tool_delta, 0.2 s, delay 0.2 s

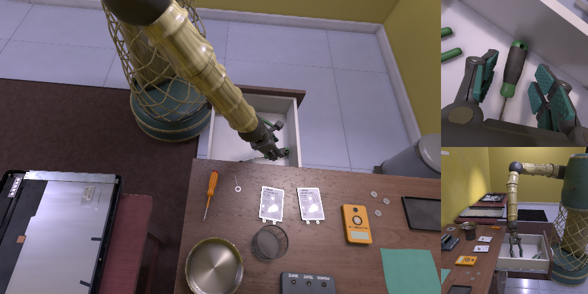R 246 852 438, 53 84 13, 24 0 -97, 56. Camera 916, 4 89 46, 100 -4 0

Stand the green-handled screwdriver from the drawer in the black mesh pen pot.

R501500533500500499500
